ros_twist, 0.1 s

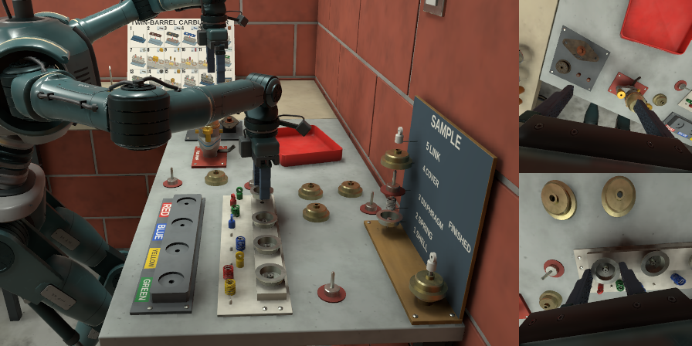R 465 -306 55, 1 1 -100, -9 -100 -1, 48. L 466 120 205, 0 0 -100, 0 -100 0, 110. Base. Camera 186 -1189 504, 27 87 -41, 96 -29 0

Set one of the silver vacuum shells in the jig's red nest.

right_twist: {linear: {x: -0.100, y: 0.033, z: 0.084}, angular: {x: 0.00, y: 0.00, z: 0.00}}
right_gripper: {position: 0.040}
left_twist: {linear: {x: 0.000, y: 0.000, z: 0.000}, angular: {x: 0.00, y: 0.00, z: 0.00}}
left_gripper: {position: 0.110}
cmd_vel: {linear: {x: 0.000, y: 0.000}, angular: {z: 0.00}}
